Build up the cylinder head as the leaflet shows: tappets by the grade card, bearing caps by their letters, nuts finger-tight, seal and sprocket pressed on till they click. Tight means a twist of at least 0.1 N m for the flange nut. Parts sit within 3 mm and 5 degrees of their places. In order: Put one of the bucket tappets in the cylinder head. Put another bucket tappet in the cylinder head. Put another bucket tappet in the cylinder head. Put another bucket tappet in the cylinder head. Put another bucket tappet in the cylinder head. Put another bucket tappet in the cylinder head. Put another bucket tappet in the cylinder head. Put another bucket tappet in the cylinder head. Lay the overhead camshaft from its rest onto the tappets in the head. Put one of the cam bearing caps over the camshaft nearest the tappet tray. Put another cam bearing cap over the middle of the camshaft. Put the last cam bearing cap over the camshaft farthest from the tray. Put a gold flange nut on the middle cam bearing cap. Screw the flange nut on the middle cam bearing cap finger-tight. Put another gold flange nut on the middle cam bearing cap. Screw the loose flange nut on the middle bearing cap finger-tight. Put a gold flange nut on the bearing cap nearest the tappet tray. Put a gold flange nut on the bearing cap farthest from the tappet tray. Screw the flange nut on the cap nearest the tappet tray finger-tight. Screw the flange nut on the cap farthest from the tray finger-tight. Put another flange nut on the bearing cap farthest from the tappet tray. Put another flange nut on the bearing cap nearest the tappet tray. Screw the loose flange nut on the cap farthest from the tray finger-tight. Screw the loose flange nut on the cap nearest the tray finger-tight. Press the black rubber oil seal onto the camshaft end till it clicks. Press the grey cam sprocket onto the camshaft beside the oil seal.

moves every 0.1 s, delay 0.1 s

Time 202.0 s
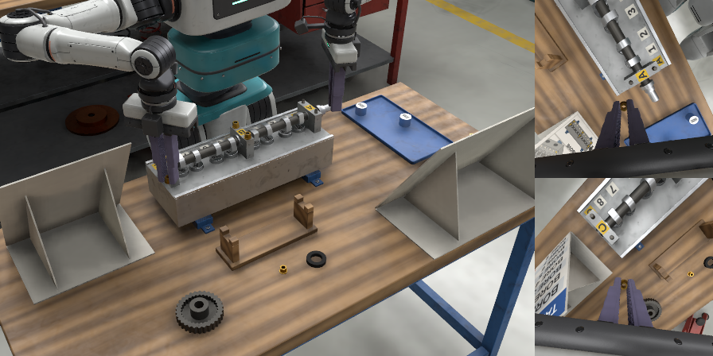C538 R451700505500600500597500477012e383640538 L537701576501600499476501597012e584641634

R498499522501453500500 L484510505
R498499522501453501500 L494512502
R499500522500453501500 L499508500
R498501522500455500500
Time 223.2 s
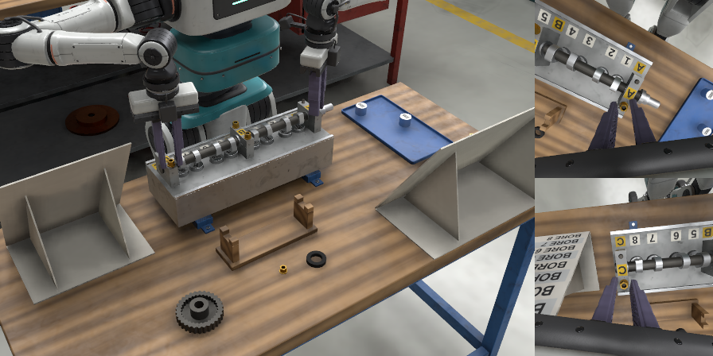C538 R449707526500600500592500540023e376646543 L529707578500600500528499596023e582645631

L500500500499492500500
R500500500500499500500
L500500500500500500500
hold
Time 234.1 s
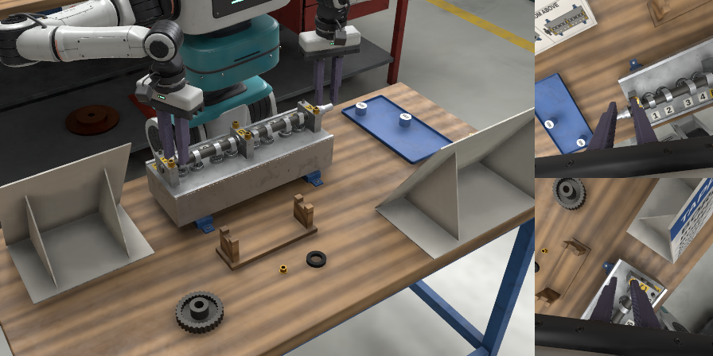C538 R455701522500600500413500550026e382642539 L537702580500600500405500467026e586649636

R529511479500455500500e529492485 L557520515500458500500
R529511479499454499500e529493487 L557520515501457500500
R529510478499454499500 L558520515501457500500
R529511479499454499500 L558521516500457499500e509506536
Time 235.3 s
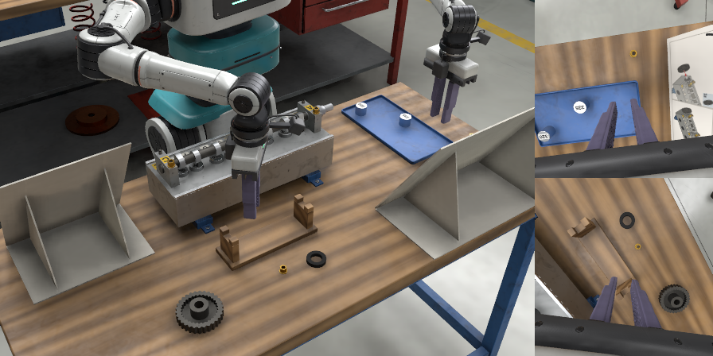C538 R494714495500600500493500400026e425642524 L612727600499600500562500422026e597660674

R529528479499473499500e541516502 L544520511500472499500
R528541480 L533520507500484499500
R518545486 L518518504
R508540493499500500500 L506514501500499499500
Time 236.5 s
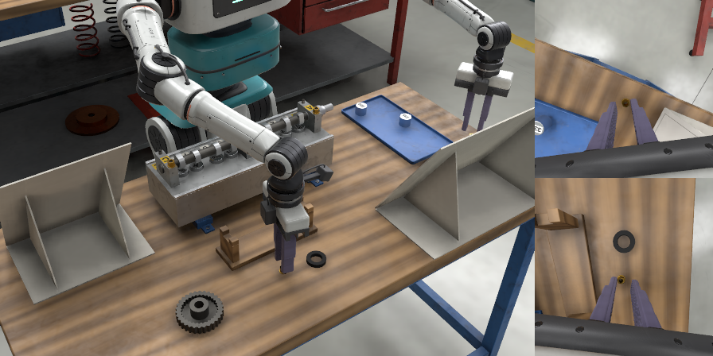C538 R508740484500600500533500406026e449656527 L634740606500600500590500457026e596663670

R500504502500524500500 L502511499500491500500
R500507503500533500500 L501512499
R500509503500535500500 L500510499499498500500
R500510502500523500500 L500506499
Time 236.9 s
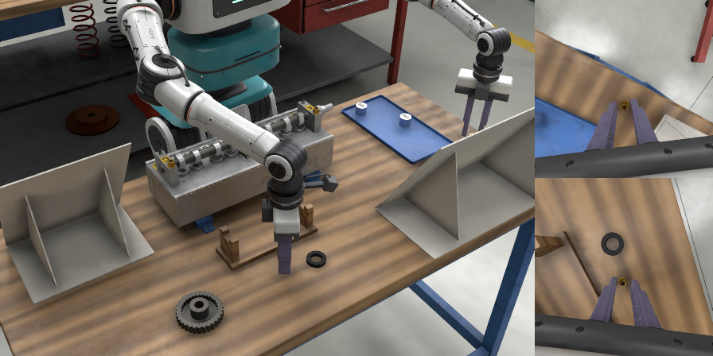C538 R508742485500600500496500400026e449657527 L634744605500600500594500465026e596665669

R500509501500508500474 L500503500500500500474
R500506500
hold
hold
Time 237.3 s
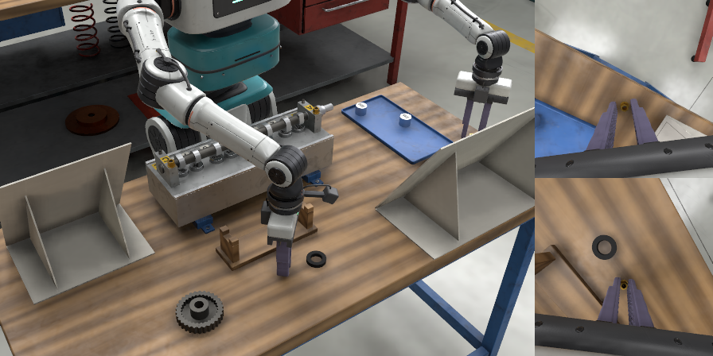C538 R508745486500600500482500402013e449659528 L634745605500600500594500465026e596666669

hold
hold
R500499501 L500498500
R498491502 L499491500
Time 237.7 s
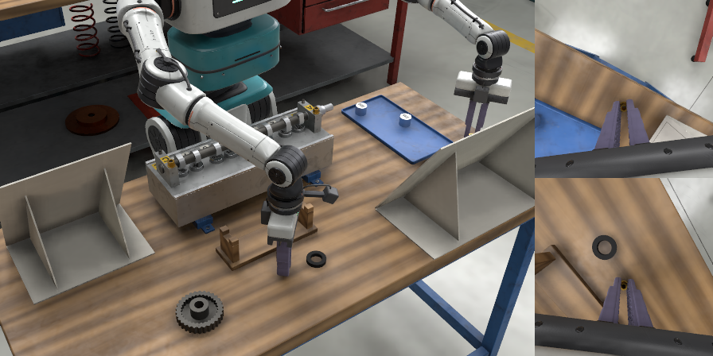C538 R508745486500600500482500402012e449659528 L634745605500600500594500465012e596666669

R495482503500498500500 L493483499500498500500
R485475512500487500500 L475477497500490500500
R474472522500474500500 L457475494500480500500
R466471527500463500500 L445474492500472501500
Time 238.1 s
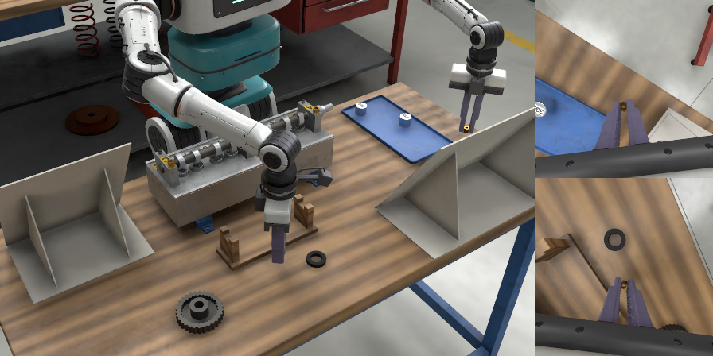C538 R504737489500600499496499400012e442654525 L627738604501600500597499475012e596664672

R464472529501456500500e450480498 L440474491500466502500e502491505
R464473529502453501500 L438475491501464502500
R464473529501452502500 L437476492501463501500
R464472529501451501500 L437475491500463501500
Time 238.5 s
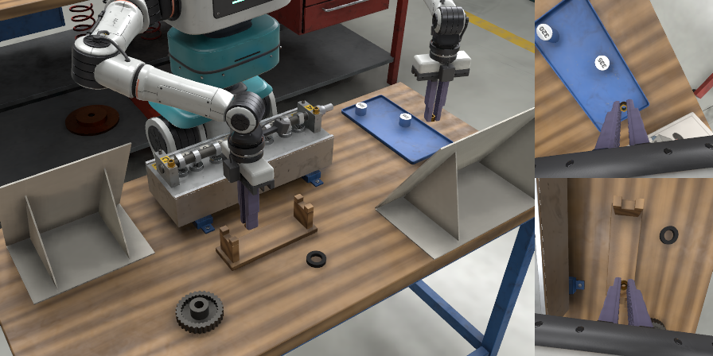C538 R489725502501600499558499418012e420646524 L601726601501600500597499525012e597660676

R464472529501451501500 L438475491500463502500
R464473529501452502500 L438475490500463502500
R464473529501452502500 L437475490500463501500e497492470
R464472529501451501500 L437475491500463501500
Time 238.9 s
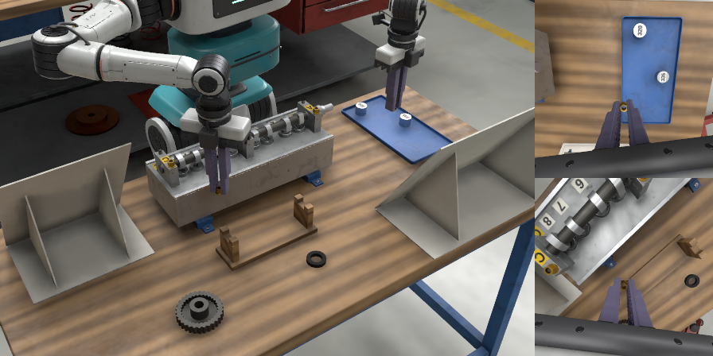C538 R473713514501600499597499477012e401643529 L575716597501600499569500572012e597659670

R463472530501451501500 L438475491500463501500
R464473529500451501500 L438475490500464501500e490479459
R464473529501452501500 L438475491500464501500
R461477528501452502500 L439475491500463501500e481470457
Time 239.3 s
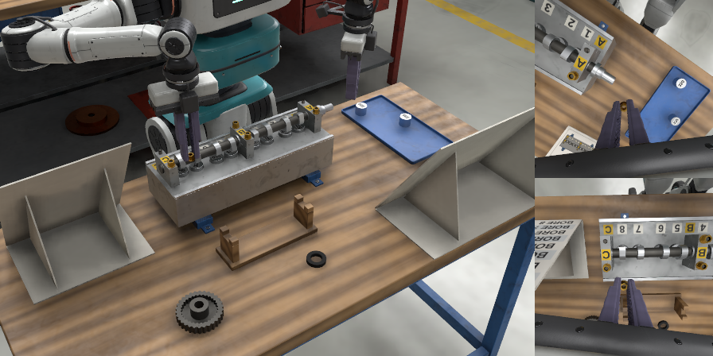C538 R458701527501600499588499548012e385643536 L548705593501600500521500598012e594653653

R461486526500454502500 L441479492500466502500e478466461
R469505519501467501500 L452493493500479501500e480480468
R480520511501481501500 L465509495500492501500e484496476
R491523504501491501500 L482517496
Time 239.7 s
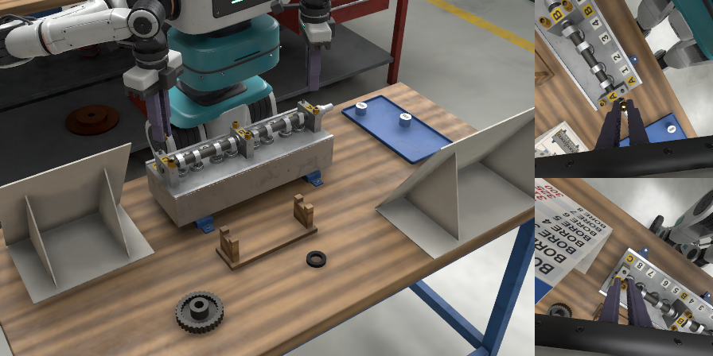C538 R443698537501600500549500587012e372648547 L525699590501600500482500598012e585641636

R498517501 L494515498
R500509501 L499509500
hold
hold
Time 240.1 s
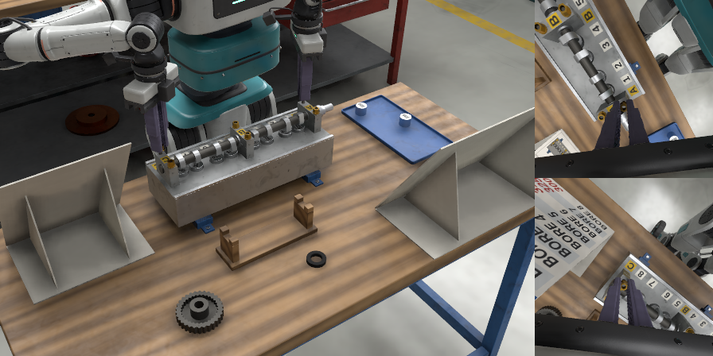C538 R442705537500600500544500590012e369650550 L522704589500600500482500598012e583644632

hold
R500500499 L500500500
R500502499 L500502499
R501504500 L499503499
R501504500 L499504500
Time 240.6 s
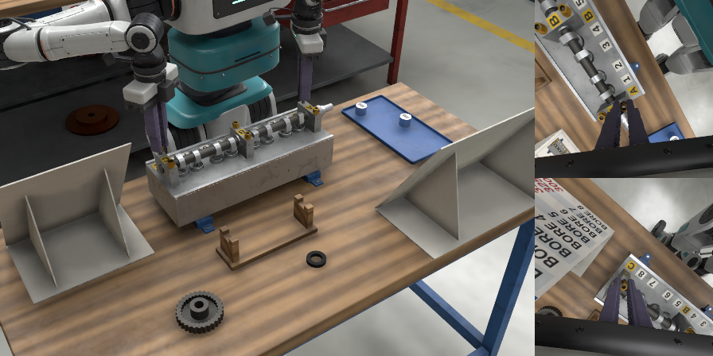C538 R442705537500600500544500590012e369650550 L522705589500600500482500598012e583644632

R500505500 L500504500
R500506500 L501504500
R500507500
R500500500 L500499499
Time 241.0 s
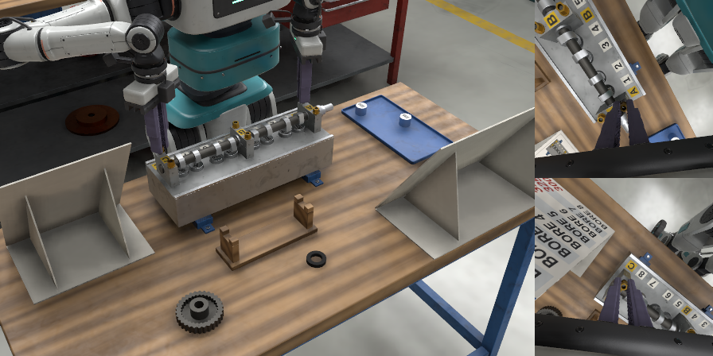C538 R442705537500600500544500590012e369650550 L522706589500600500482500598012e583645632

hold
hold
hold
hold
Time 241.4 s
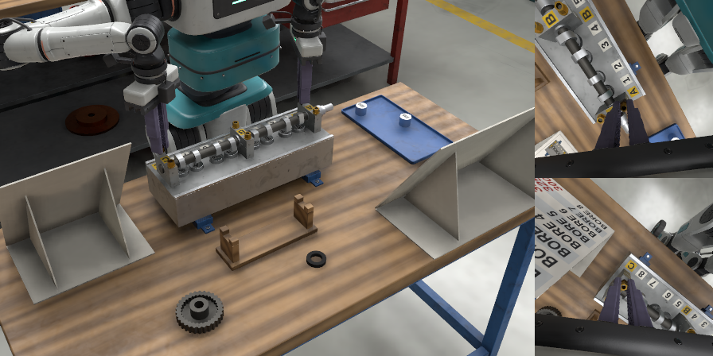C538 R442705537500600500544500590012e369650550 L522706589500600500482500598012e583645632

hold
R500501500
R500502501 L500501500
R501503501 L500502500
R500505501
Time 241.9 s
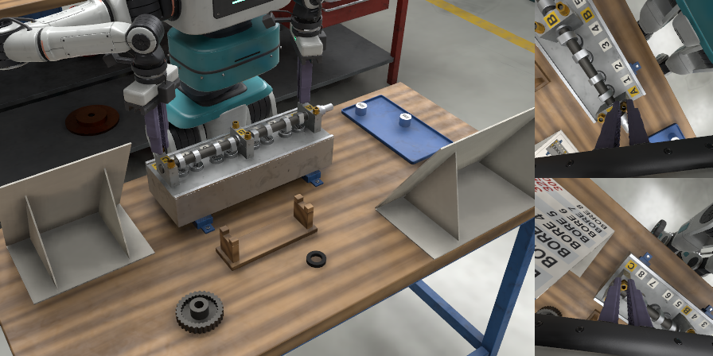C538 R442705537500600500544500590012e369650550 L522706589500600500482500598012e583645632

R500506501 L500501499
R500500500500500500500 L500500499
hold
hold
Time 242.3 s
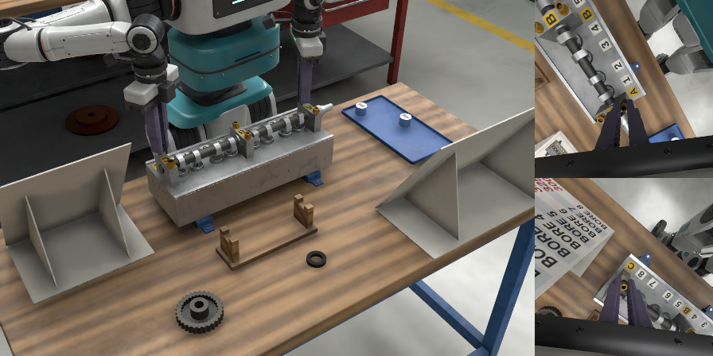C538 R442705537500600499544500590012e369650550 L522706589500600500482500598012e583645632

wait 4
R500502500
R500503500
R500504500
hold
R500503500
hold
hold
R501503500
R500503499
R499503499
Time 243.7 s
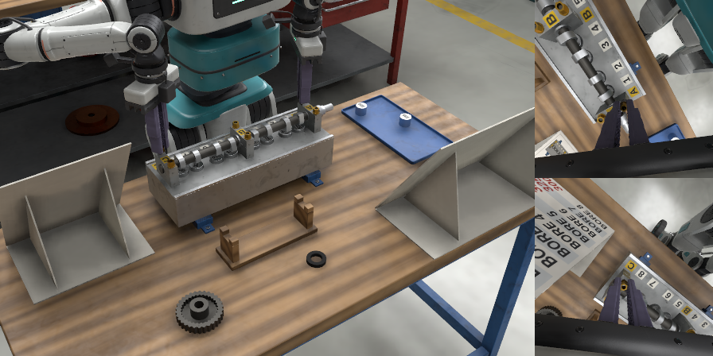C538 R442706537500600499544501590012e369650549 L522706589500600500482500598012e583645632

R499503500
hold
R498503501
R499503501
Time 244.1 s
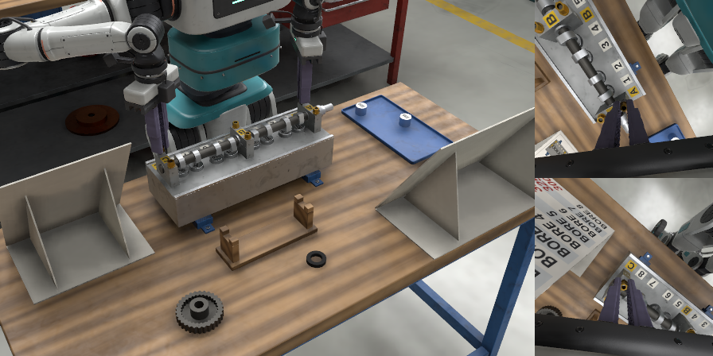C538 R442705537500600499544500590012e369650550 L522706589500600500482500598012e583645632

R500504501
R500503502
R501503501
hold
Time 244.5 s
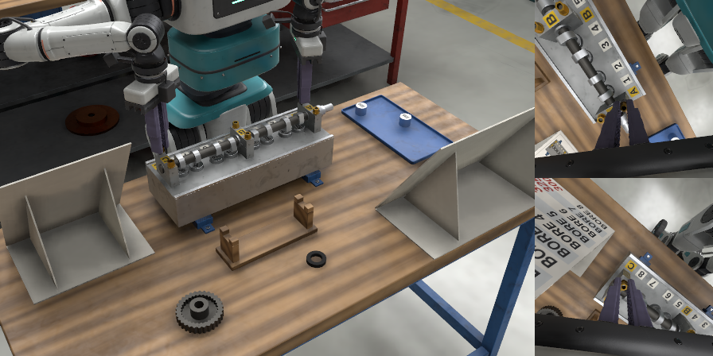C538 R442706537500600499544501590012e369650550 L522706589500600500482500598012e583645632

R502504500
R502503499501500500500
R502503498
R501503498
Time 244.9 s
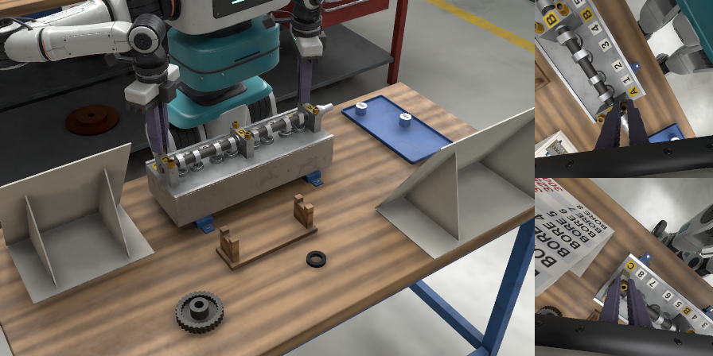C538 R442706537500600499544501590012e370650549 L522706589500600500482500598012e583645632

R500504498
R499503497
R498503497
R497503497
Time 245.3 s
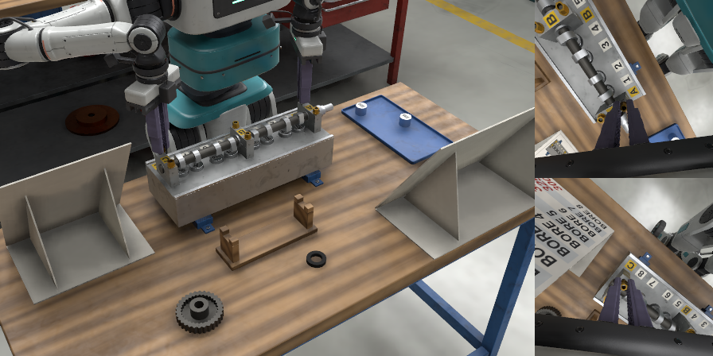C538 R443705537500600500544500590012e369650549 L522706589500600500482500598012e583645632

R497504498
R496504500
R496503501
R496503502
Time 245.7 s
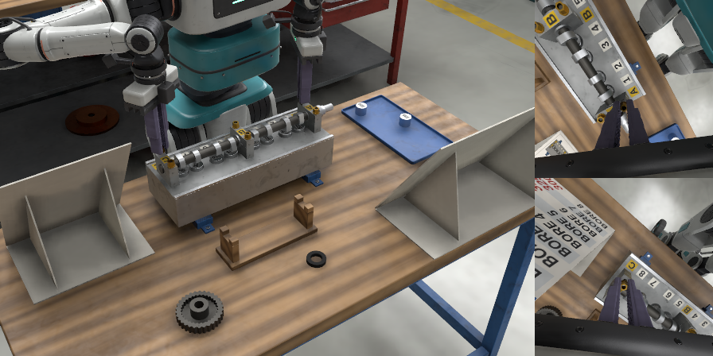C538 R442705537501600500544500590012e369651550 L522706589500600500482500598012e583645632

R497504503
R497504504
R498504505
R500504505
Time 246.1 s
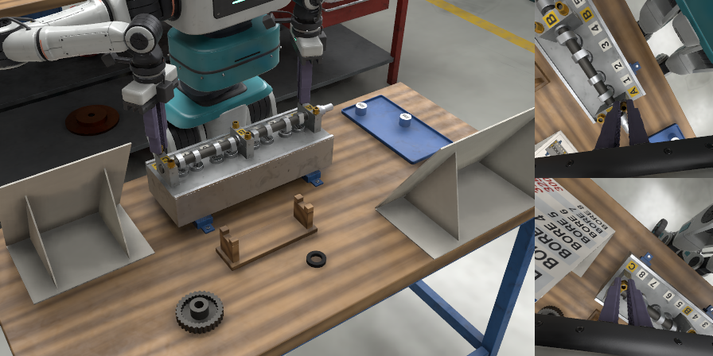C538 R442705537501600499545501590012e368651551 L522706589500600500482500598012e583645632

R499502502
R499502501
R499502500
R499503500500500500500
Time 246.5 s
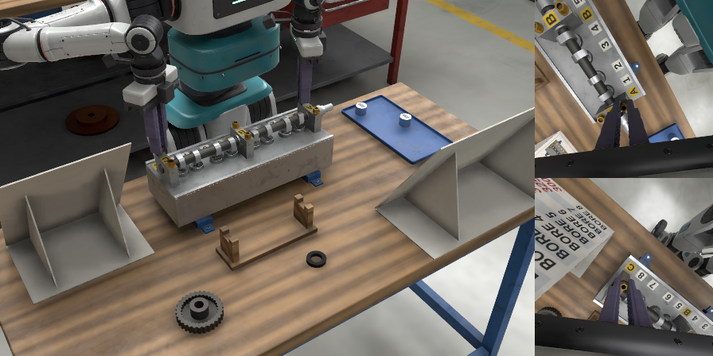C538 R442706538500600499544501590012e368651551 L522706589500600500482500598012e583645632

hold
R499504500
R500505500500500500500
hold
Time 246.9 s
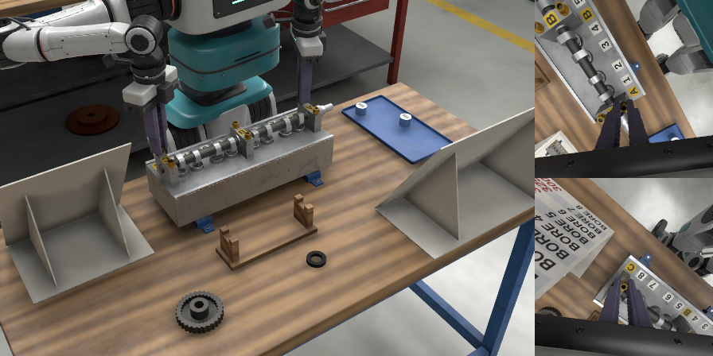C538 R442706538501600499544501590012e368651551 L522706589500600500482500598012e583645632

R500504500
hold
R500503500
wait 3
R500503499
hold
R499503499
R498503500
R499503501
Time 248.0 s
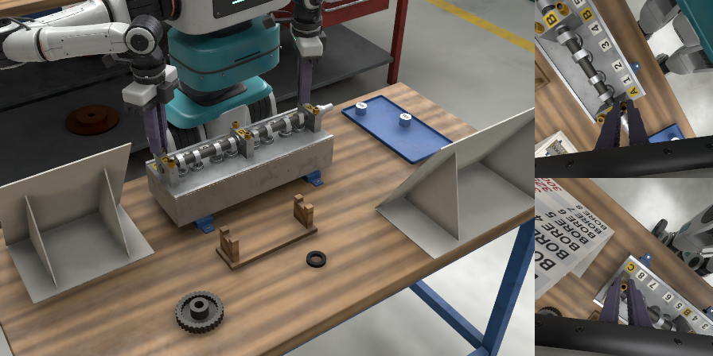C538 R442706538501600499544501590012e368651551 L522706589500600500482500598012e583645632

hold
R500504501
hold
R500503502
R501503502
R502503501
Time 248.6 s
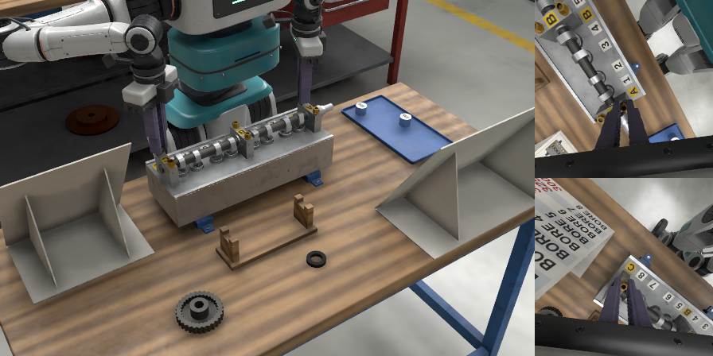C538 R442706538501600498545501589012e368651551 L522706589500600500482500598012e583645632

R502503500
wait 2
R502503499
R502503498
R501503498
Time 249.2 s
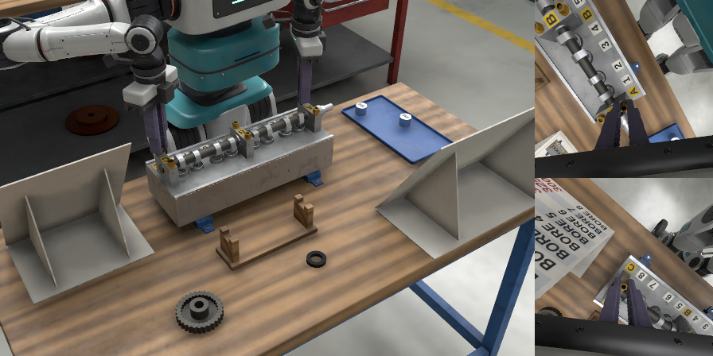C538 R442706538500600499545501590012e368651551 L522706589500600500482500598012e583645632

R500503497
hold
hold
R498503498
